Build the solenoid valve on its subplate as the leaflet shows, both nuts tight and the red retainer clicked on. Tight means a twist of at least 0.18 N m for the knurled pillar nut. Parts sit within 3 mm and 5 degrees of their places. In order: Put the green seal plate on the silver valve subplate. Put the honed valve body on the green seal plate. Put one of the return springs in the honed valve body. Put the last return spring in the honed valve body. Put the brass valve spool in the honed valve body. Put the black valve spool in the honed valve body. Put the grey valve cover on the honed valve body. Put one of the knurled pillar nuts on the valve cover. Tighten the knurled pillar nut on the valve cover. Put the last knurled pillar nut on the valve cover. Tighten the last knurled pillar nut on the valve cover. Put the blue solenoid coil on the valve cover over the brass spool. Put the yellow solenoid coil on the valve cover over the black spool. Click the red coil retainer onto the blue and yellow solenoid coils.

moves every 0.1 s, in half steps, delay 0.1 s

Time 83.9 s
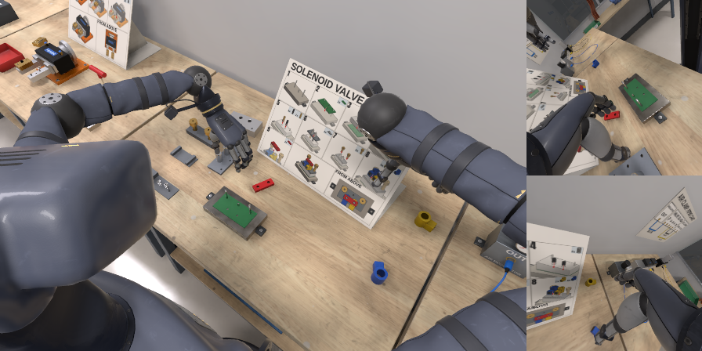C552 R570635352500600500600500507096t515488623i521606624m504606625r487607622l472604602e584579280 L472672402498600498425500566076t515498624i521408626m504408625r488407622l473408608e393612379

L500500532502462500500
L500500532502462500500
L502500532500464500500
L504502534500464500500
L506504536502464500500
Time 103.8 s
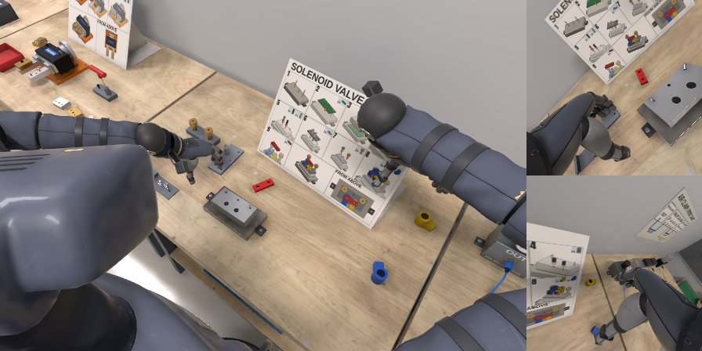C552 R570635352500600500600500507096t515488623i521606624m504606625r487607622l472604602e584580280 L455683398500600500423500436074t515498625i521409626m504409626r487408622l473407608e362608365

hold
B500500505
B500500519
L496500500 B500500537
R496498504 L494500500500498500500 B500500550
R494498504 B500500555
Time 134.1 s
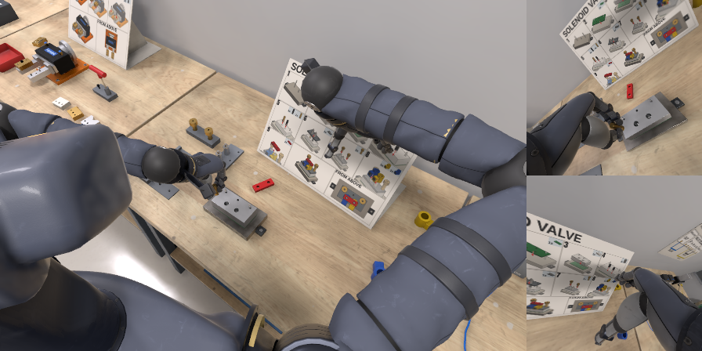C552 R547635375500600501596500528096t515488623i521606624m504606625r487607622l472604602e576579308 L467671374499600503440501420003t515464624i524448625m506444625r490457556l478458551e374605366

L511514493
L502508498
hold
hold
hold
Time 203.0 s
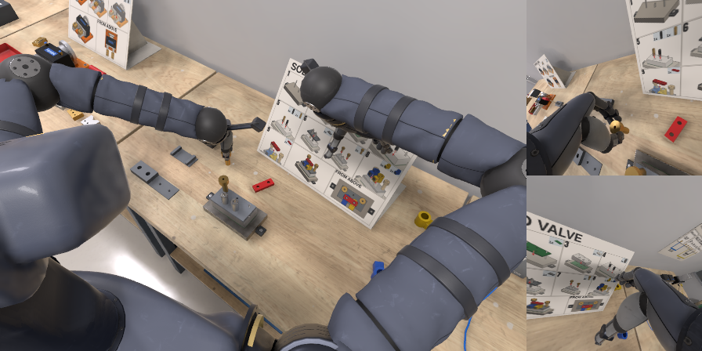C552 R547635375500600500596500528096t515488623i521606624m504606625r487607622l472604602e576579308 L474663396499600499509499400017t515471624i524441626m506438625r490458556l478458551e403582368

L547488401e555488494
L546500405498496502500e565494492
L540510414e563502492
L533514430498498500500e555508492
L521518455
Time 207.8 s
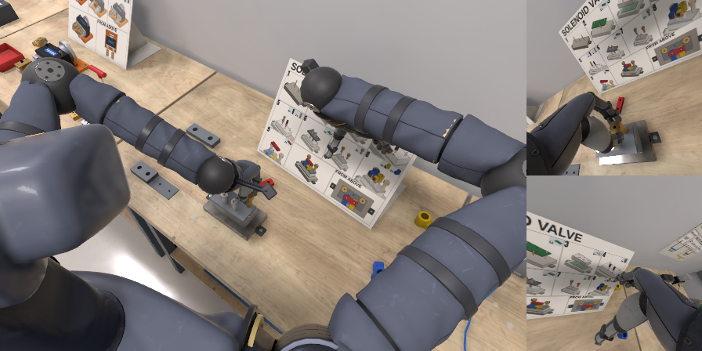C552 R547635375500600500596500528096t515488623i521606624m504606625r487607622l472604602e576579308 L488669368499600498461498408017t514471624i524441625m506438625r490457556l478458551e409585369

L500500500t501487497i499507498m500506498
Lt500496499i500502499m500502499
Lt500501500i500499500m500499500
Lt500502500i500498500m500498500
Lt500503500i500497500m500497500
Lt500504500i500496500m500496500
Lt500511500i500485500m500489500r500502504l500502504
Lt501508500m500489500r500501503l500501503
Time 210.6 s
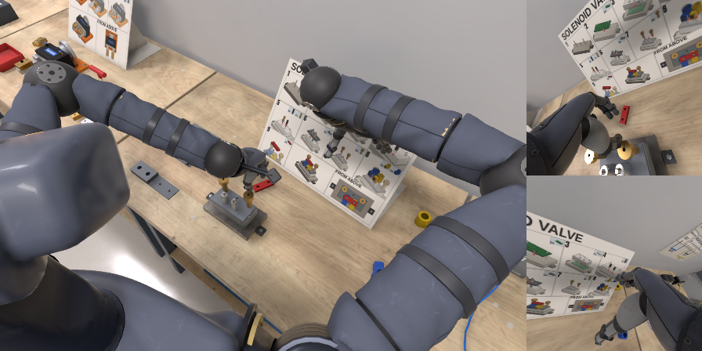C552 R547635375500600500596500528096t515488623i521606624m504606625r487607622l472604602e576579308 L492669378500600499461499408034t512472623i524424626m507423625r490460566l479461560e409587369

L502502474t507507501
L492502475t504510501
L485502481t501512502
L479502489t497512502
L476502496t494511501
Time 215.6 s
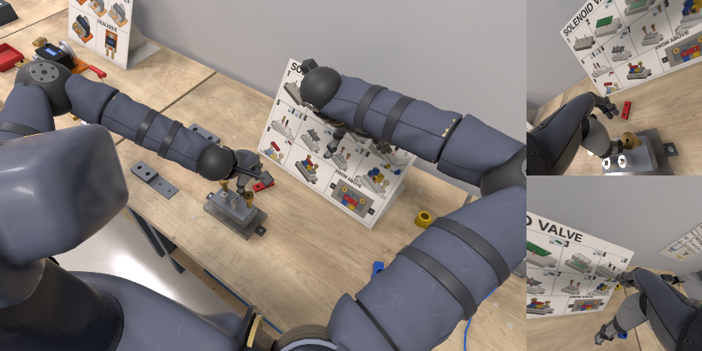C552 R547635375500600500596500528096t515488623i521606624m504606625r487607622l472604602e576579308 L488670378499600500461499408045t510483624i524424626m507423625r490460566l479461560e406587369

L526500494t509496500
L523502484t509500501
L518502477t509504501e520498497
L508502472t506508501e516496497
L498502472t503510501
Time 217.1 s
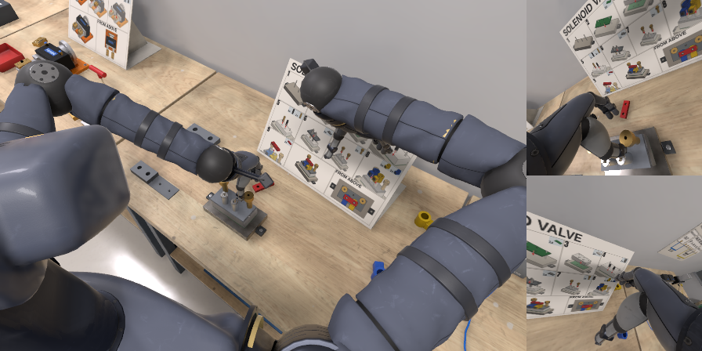C552 R547635375500600500596500528096t515488623i521606624m504606625r487607622l472604602e576579308 L487670377499600499461499408053t511491625i524424626m507423625r490460566l479461560e406587369

L524500506t505489500e522496497
L526500498t508488500
L527500486t512490500
L522500477t514494500
L512502471t514502500
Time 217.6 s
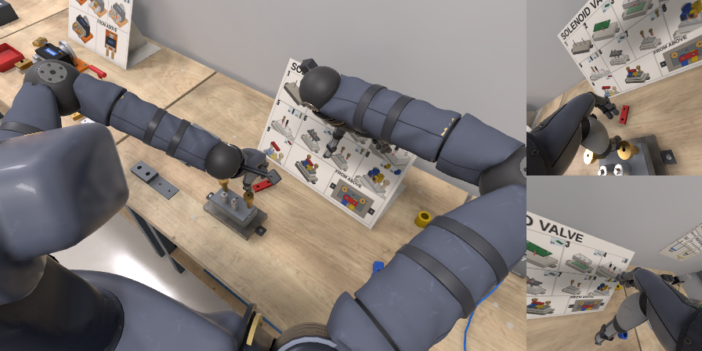C552 R547635375500600500596500528096t515488623i521606624m504606625r487607622l472604602e576579308 L492670378500600500461500408035t510473623i524424626m507423625r490460566l479461560e410587369

L500504470t510508501
L490504475t505511502
L481502483t500512502
L478502493t497510501
L480500503t495506500
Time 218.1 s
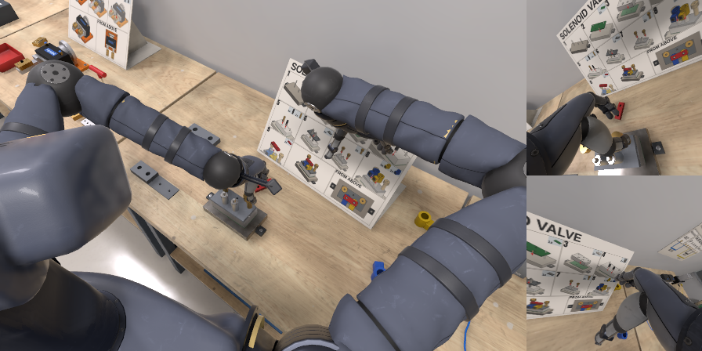C552 R547635375500600500596500528096t515488623i521606624m504606625r487607622l472604602e576579308 L491670372500600499461499408044t524482624i524424626m507423625r490460566l479461560e411587369

L481500511t494504500
L487500517t493500500
L495500522t493497500
L497500520t492493500e494496500
Lt494489500e500494498
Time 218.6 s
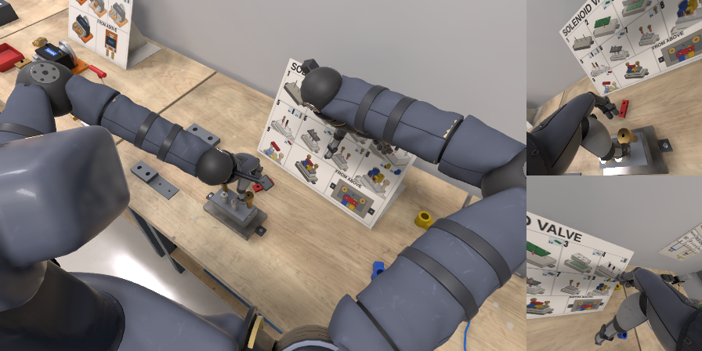C552 R547635375500600500596500528096t515488623i521606624m504606625r487607622l472604602e576579308 L487670375500600499461499408055t516493624i524424626m507423625r490460566l479461560e406587369

L502500506t497488500
Lt500489500
Lt503492499
L504498500t504494499
L510500507t505496500
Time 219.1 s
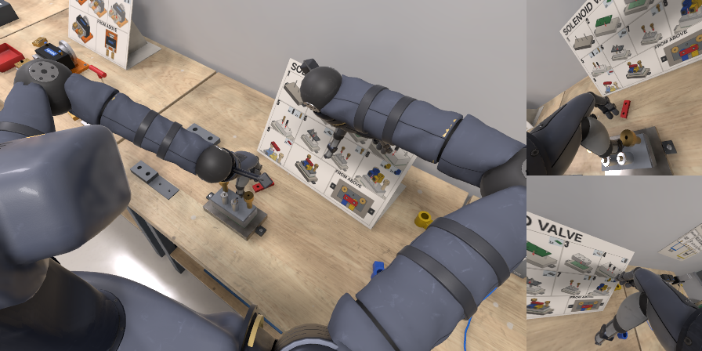C552 R547635375500600500596500528096t515488623i521606624m504606625r487607622l472604602e576580308 L487671376499600499461499408044t510482624i524424626m507423625r490460566l479461560e406586369

L517500509t506497500
L524498506t507497500
L526500500t509497500
L527500490t511498501
L524502478t511502501
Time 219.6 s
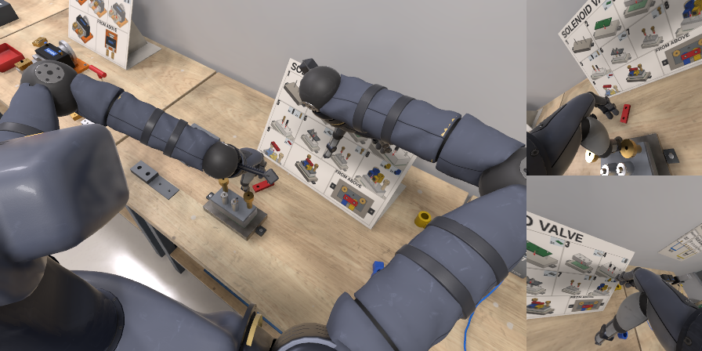C552 R547635375500600500596500528096t515488623i521606624m504606625r487607622l472604602e576580308 L490670379500600500461499408039t509477623i524424626m507423625r490460566l479461560e408587369

L514502471t512506501
L508504470t513510502
L501504478t508514502
Lt502513501
Lt496506500
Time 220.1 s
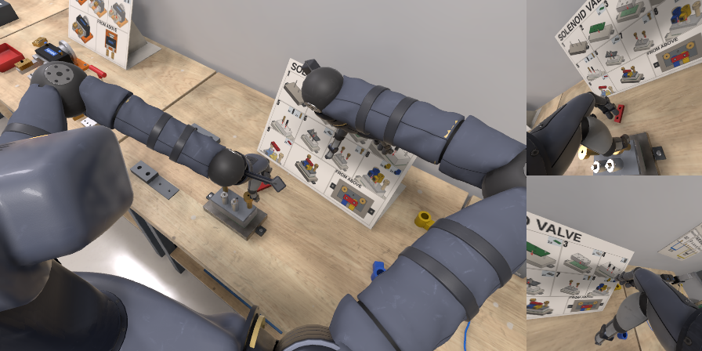C552 R547635375500600500596500528096t515488623i521606624m504606625r487607622l472604602e576580308 L493670374500600499461499408044t523483625i524424626m507423625r490460566l479461560e412587369

Lt493500500
Lt493498500
L494500494t493497500
L485500489t494496500
L478500495t494497500e490492499
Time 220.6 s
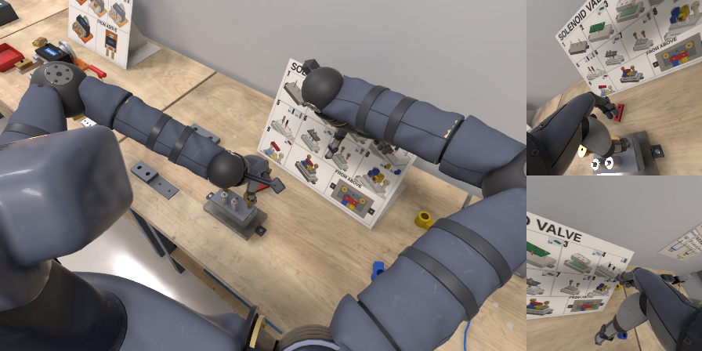C552 R547635375500600500596500528096t515488623i521606624m504606625r487607622l472604602e576580308 L492670373500600499461499408046t518484625i524424626m507423625r490460566l479461560e412587369

L476502500t493498499
L475502510t491500499
L475502516t488501499
L478500525t485502499
L482500529
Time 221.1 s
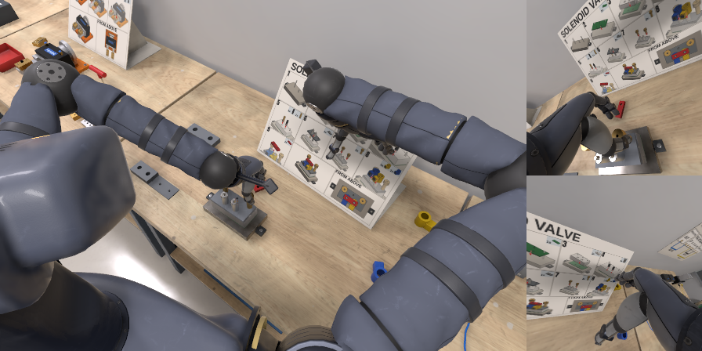C552 R548635375500600500596500528096t515488623i521606624m504606625r487607622l472604602e576579308 L489670373500600499461499408045t525483624i524424626m507423625r490460566l479461560e408586369

L484502525t482498500
L483502519
Lt479492499
Lt477490498
Lt473494497i500501500m500501500
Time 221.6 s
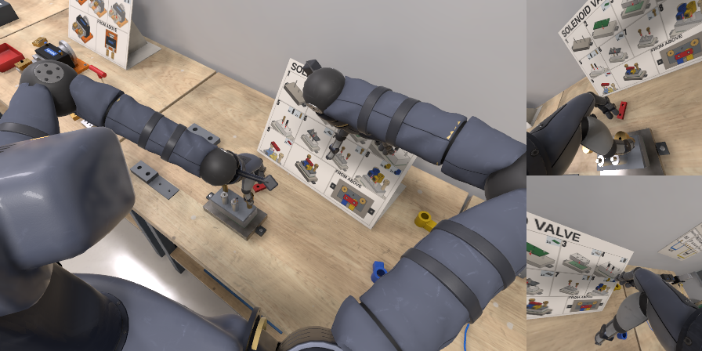C552 R548635374500600501596500528096t515488623i521606624m504606625r487607622l472604602e576579308 L489670374500600499462499408052t527490625i524424626m507423625r490460566l479461560e407587369

L489502507t485494500i500503500m500502500
L498502494t490480498i499509498m499508498r500499498l500499498
L505502482t494465493i498516497m499515496r500500497l501500497
L512502475t497458487i498518495m499517494r500500497l501499497
L501502480502502500500t498467489i499511497m500510496r500500497l501499497e508494499
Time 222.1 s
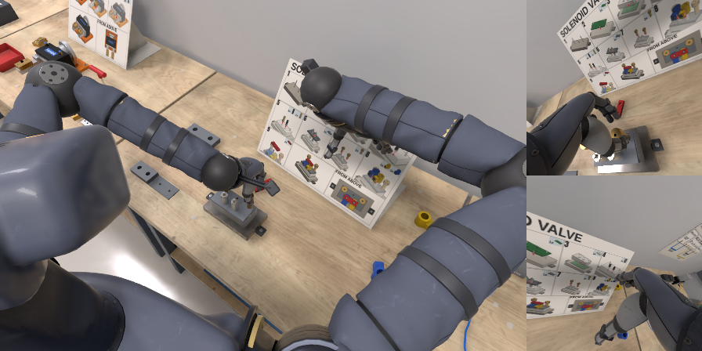C552 R546635375500600500596500528096t515488623i521606624m504606625r487607622l472604602e576579308 L491671370500600499462499408015t521469622i522440622m506439621r490460563l479461557e411587369

L481502491t493512503i502487503m501488504r500500502l500500502e488492499
R502500500 L472504494500488500500t493530509m501484506r500500502l500500502e488496501
L476504496500470500500t490536508r500500502
R492496499 L480508493498458502500t486538506m500497501r500500502l500500502
L483510491498454502500t483540504
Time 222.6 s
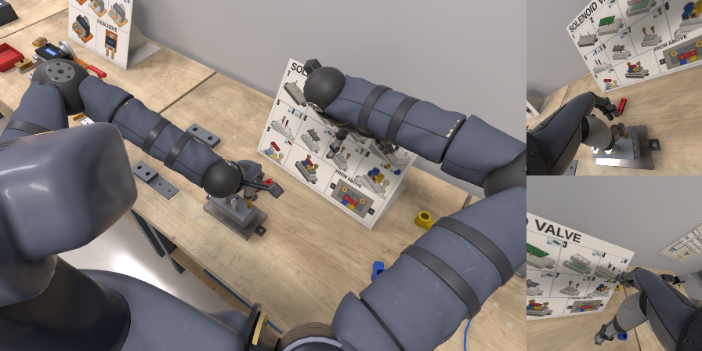C552 R548635375500600500596500528096t515488623i521606624m504606625r487607622l472604602e577579307 L489670370501600501475501403020t524461621i524428625m506426625r490460564l479460558e412586369

L485508491500454502500t482534500
L498498498502454502500t500497499e543506493
L504500498500468502500t506484500
L504502500500486500500t507483500
hold
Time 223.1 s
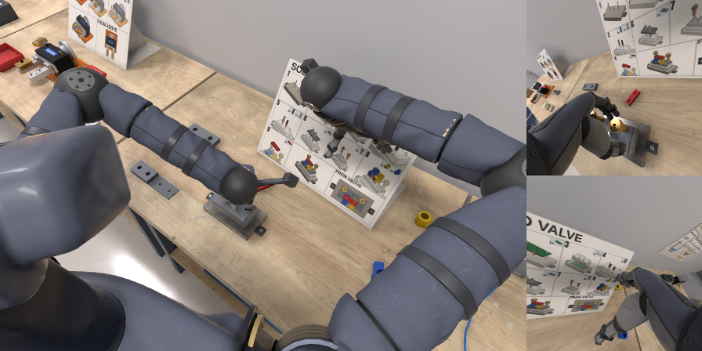C552 R547635375500600500596500528096t515488623i521606624m504606625r487607622l472604602e576579308 L487671368500600500512500401044t513486625i524427625m506426625r490460566l479461560e421590368

hold
hold
hold
Lt500497500i500505500m500505500
hold
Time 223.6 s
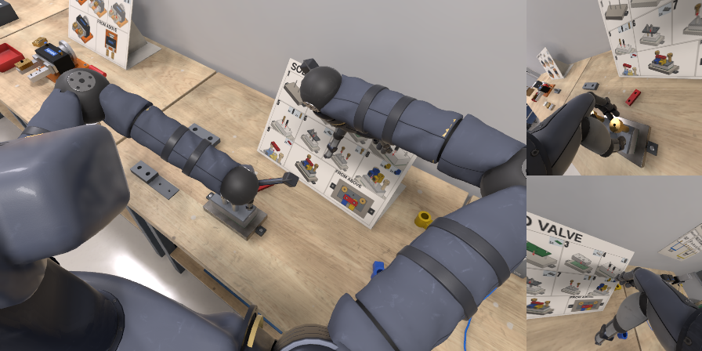C552 R547635375500600500596500528096t515488623i521606624m504606625r487607622l472604602e576579308 L487671368500600500512500401038t515480624i524428625m506427625r490460566l479461560e421590368

Lt500496500i500505500m500505500
Lt500496500i500505500m500505500
Lt500496500i500505500m500505500
Lt500496500i500505500m500505500
Lt500496500i500505500m500503500
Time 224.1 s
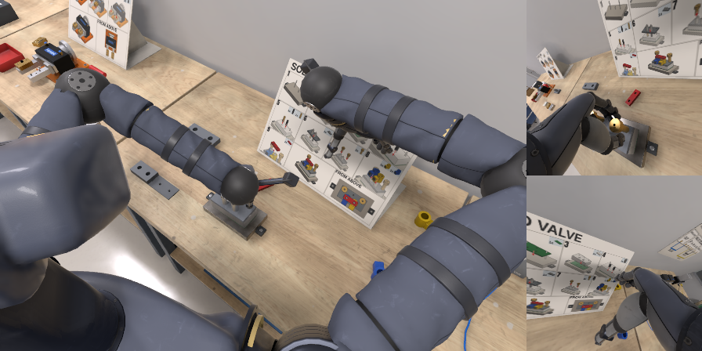C552 R547635375500600500596500528096t515488623i521606624m504606625r487607622l472604602e576579308 L487671368500600500512500401023t515474624i524436626m506435626r490460566l479461560e421590368

Lt500496500i499500500m500500499
Lt500495500
Lt501494498i499505498m500505498l500500499
Lt501485495i499512497m499511497r500500497l500500498
Lt502476491i498517495m499516494l501500497
Lt503474490i497516495r500500497
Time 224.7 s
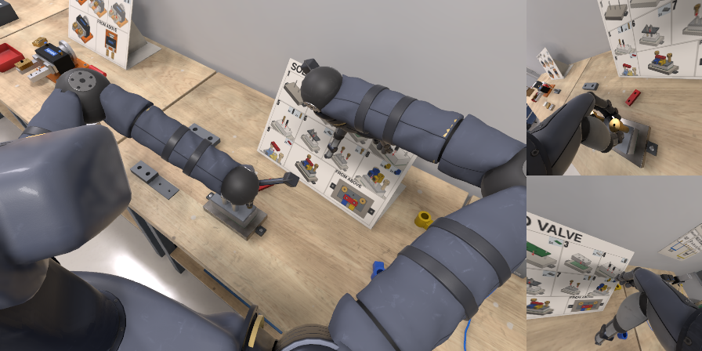C552 R547635375500600500596500528096t515488623i521606624m504606625r487607622l472604602e576579308 L487671368500600500512500401018t515470624i524438625m506436625r490460565l479461559e421590368

Lm500514494r500500497l501500498
Lr500500497l500500498
Lt502474490r500500497l500500498
Lr500500497l500500498
L500498498500506500500
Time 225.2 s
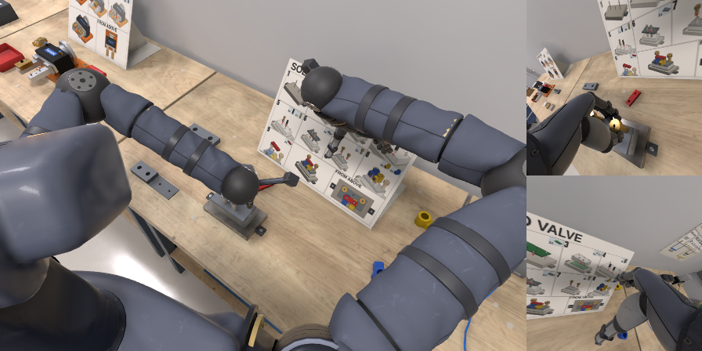C552 R547635375500600500596500528096t515488623i521606624m504606625r487607622l472604602e576579308 L487671368500600500512500401017t515470624i524439626m507437625r490460560l479460555e421590368

L500498498500526500500r500499498l500499498
L500500498500544500500
L500498498500554500500e458484505
L500498498498556500500t499474490i498516494r499499499l500499498
L502500498498556500500
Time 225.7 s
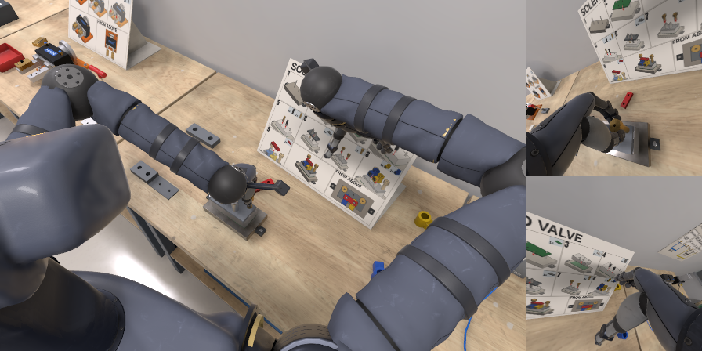C552 R547635375500600500596500528096t515488623i521606624m504606625r487607622l472604602e576579308 L487671369500600500484500401016t520470624i523438626m506439625r490459558l479459552e415588369

L502500496500556500500t494474490m499510496r500499499l500499499e452488503
L502498496500556500500
L502498496500552500500t492474490r500499499
L500498498500532498500
Lt491475490i497514495m501511495r499499499
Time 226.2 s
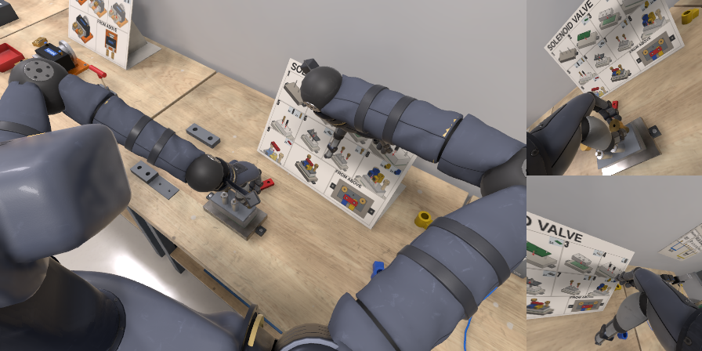C552 R547635375500600500596500528096t515488623i521606624m504606625r487607622l472604602e576579308 L487671368499600500438499421014t521469624i524440626m505440625r490458556l478458551e403586369

hold
R500500498 Lt489475490
hold
hold
Lt488475489
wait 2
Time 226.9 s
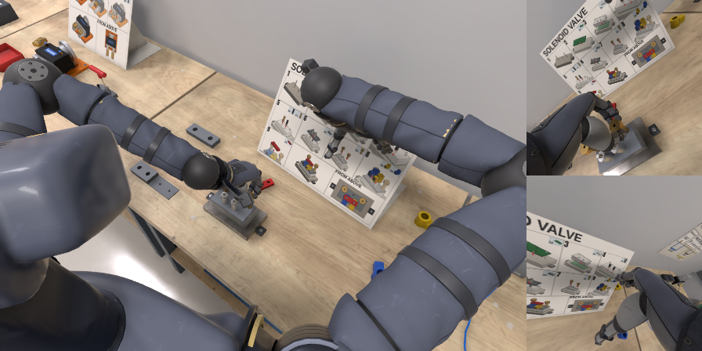C552 R547635375500600500596500528096t515488623i521606624m504606625r487607622l472604602e576579308 L487671368500600500435500424015t520469624i524439626m505439625r489457556l478458551e401586369

L502500498500528500500e486486497
L502500498500554500500
L500500498500564500500
L500500498500560500500
L502500498500538500500
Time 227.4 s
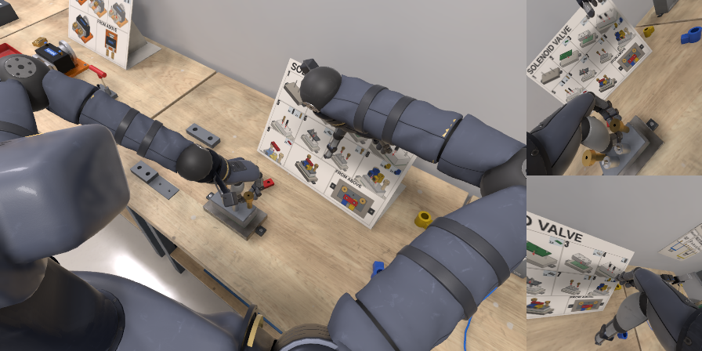C552 R547635375500600500596500528096t515488623i521606624m504606625r487607622l472604602e576579308 L487671369500600500415500447016t513469624i524438626m505440625r489457556l478458551e397583368

Lt496475490i497517493m501509495
Lt506480494i497518493m500507497
Lt515483495i497517494m500510495
hold
L499498488t515483494i496517494m499510495
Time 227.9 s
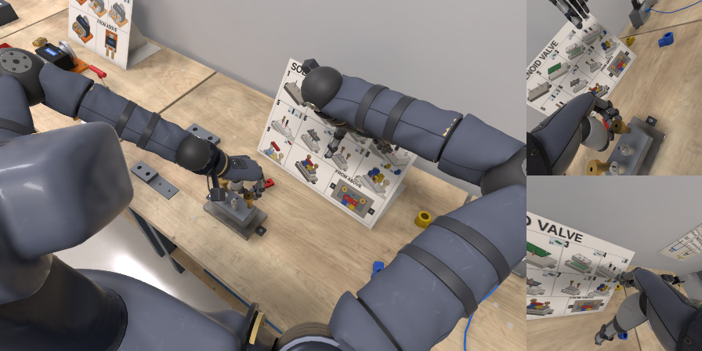C552 R547635376500600500596500528096t515488623i521606624m504606625r487607622l472604602e576579308 L487671370500600501407500462000t502458619i525440625m506445623r489457556l478458551e397580367

hold
hold
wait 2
Lt514485495i496515495m500507497r500500501l500500501
Lt511499501i497504498m501496500r500501504
Lt508515504i499492499m501484502r501502508l501501504
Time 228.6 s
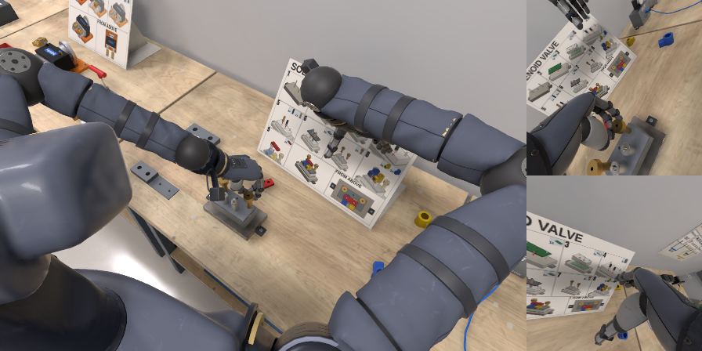C552 R547635375500600500596500528096t515488623i521606624m504606625r487607622l472604602e576579308 L487671370500600501407501462000t502458620i526440626m504447623r490457557l478458551e397580367

Lt507520504i499487499m502483502r500501506l501502505
Lt510522504i499487500m501484502r500500502
Lt512514501i499493500m501493500r500500502
Lt506504501r500500502l500500502
Li500501500
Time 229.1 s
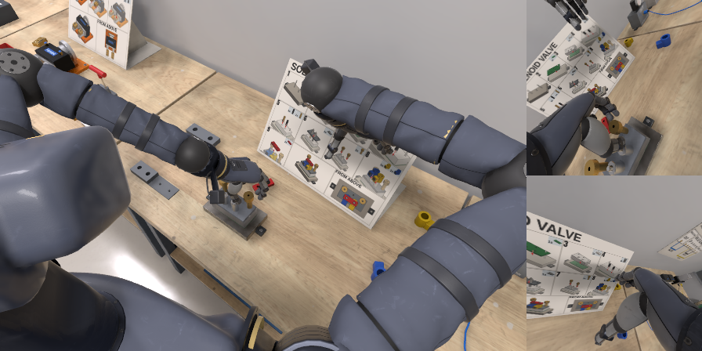C552 R547635375500600500596500528096t515488623i521606624m504606625r487607622l472604602e576579308 L487671368500600500407500463041t515482624i524426625m507426625r490459564l478460557e397580367

L498500502500486500500t499498500r500500501l500500502e504502500
L498500500500464500500r500501501
L500500498500448500500t499498500
L502500500500442500500l501501501
L502500500500444500500e534516504
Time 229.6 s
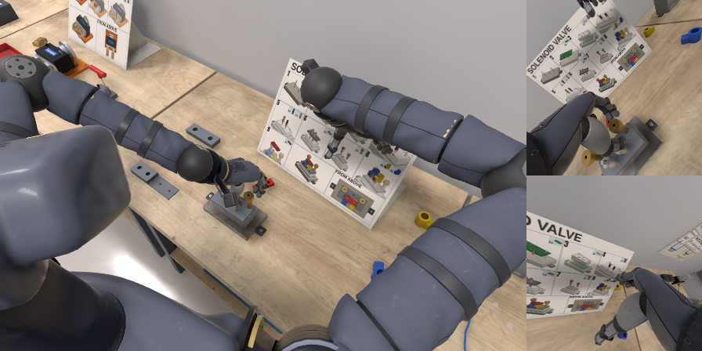C552 R547635375500600500596500528096t515488623i521606624m504606625r487607622l472604602e576580308 L487671368500600500422500437039t515480625i524427625m507426625r490460566l478460559e398583368

L500500502500444500500
L500500500500444500500
L500500498500442502500e550508499
L500500498500442502500
L500500500500444500500
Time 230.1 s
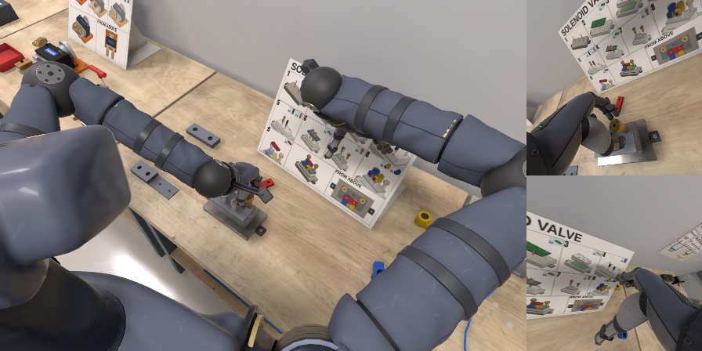C552 R547635375500600500596500528096t515488623i521606624m504606625r487607622l472604602e576580308 L487671368500600500466500406038t515479625i524427625m507426625r490460566l479461560e408587369

L502500500502444500500e553508493
L500500500502444502500
L500500498500456502500
hold
L500500502500496500500
